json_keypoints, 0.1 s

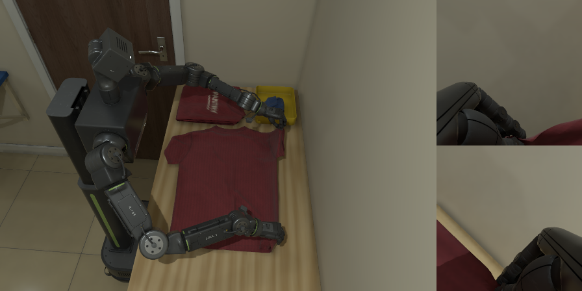R 669 -265 79, 38 3 -93, 92 8 38, 0, tips 12 31 105, 16 42 105, 4 41 106, -10 38 102, -24 40 92. L 694 225 160, 48 -8 -87, -86 16 -49, 0, tips 12 -31 105, 20 -39 105, 2 -43 107, -10 -38 102, -23 -40 92. Base. Camera 482 -853 1265, -4 65 -76, 100 7 1
{"right": {"points": [624.0, -267.8, 189.9, 660.1, -265.5, 75.1, 678.5, -263.9, 82.7], "thumb": [11.7, 30.7, 105.5], "index": [15.7, 41.8, 105.3], "middle": [4.3, 40.7, 106.1], "ring": [-10.3, 38.3, 102.1], "little": [-23.6, 39.5, 91.8]}, "left": {"points": [636.3, 235.1, 265.2, 685.3, 226.8, 155.5, 702.5, 223.6, 165.3], "thumb": [12.0, -31.4, 105.3], "index": [20.2, -39.3, 104.6], "middle": [2.3, -42.7, 106.6], "ring": [-10.4, -38.0, 101.9], "little": [-22.7, -40.0, 92.1]}, "base": [0.0, 0.0, 0.000]}

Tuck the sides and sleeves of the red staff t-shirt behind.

{"right": {"points": [607.6, -268.7, 194.1, 646.3, -265.5, 80.1, 665.0, -264.1, 88.3], "thumb": [14.3, 50.8, 98.0], "index": [16.2, 31.0, 101.4], "middle": [4.3, 34.2, 102.7], "ring": [-10.3, 38.2, 102.0], "little": [-23.6, 40.2, 91.8]}, "left": {"points": [605.6, 235.6, 276.9, 655.4, 226.4, 167.7, 672.7, 223.3, 177.7], "thumb": [14.1, -50.3, 98.0], "index": [16.5, -31.5, 101.4], "middle": [3.6, -35.3, 102.8], "ring": [-10.4, -37.9, 101.9], "little": [-22.6, -39.9, 92.1]}, "base": [0.1, 0.0, 0.000]}
